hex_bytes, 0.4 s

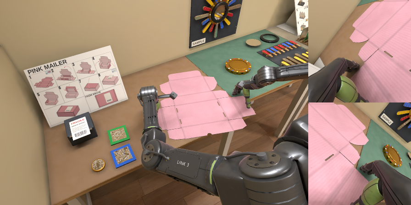R 390 766 773, 3 99 -10, -28 11 95, 96, tips 15 -12 123, 21 106 124, 4 106 125, -13 107 122, -28 104 102. L -51 765 705, -1 99 -11, 0 -11 -99, 96, tips 15 12 123, 21 -106 124, 4 -108 125, -13 -107 122, -28 -104 102. Base. Camera 786, -5 70 71, 100 8 0

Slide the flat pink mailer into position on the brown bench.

7EF7617FD8027F47660008008008008008008008067FC80C8008008008008008008CDA9F8557EC8226D00008008008008008008007FD80180D800800800800800800800800800
